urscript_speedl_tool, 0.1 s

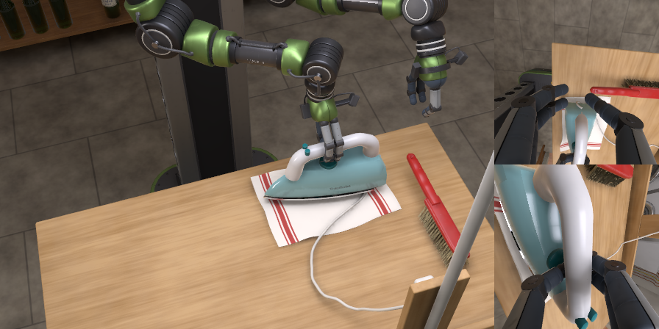R 134 1172 926, 19 81 -56, 26 -59 -76, 0, tips 0 -5 143, 12 2 144, -12 -1 141. L 342 1117 1024, 0 100 0, 28 0 -96, 24, tips 0 21 146, 12 -20 147, -12 -20 147. Camera 1299, -4 79 61, 100 5 0

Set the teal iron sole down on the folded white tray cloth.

speedl(in_tool([0.001, -0.019, 0.044, 0.00, 0.00, 0.00]), a=5) # right
rq_move(255) # right
set_thumb([0.000, -0.042, 0.023]) # right
set_index([0.000, 0.020, 0.005]) # right
set_middle([0.000, 0.037, 0.037]) # right
speedl(in_tool([0.000, 0.000, 0.000, 0.00, 0.00, 0.00]), a=5) # left
rq_move(207) # left
set_thumb([0.000, 0.000, 0.000]) # left
set_index([0.000, 0.000, 0.000]) # left
set_middle([0.000, 0.000, 0.000]) # left
